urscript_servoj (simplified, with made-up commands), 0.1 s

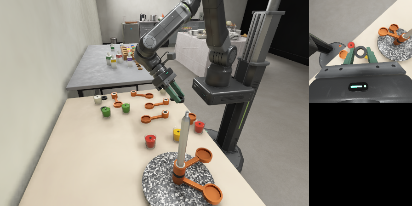R joints -29 45 75 41 84 53, 426 315 198, -56 43 -71, 61 79 -1, 37. Torso joints 458. Camera 628 842 502, -16 -84 -51, -98 18 0
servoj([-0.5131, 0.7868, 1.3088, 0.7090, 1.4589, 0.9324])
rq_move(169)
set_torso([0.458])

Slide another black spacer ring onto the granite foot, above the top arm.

servoj([-0.5638, 0.7894, 1.2039, 0.7354, 1.4867, 1.0489])
rq_move(197)
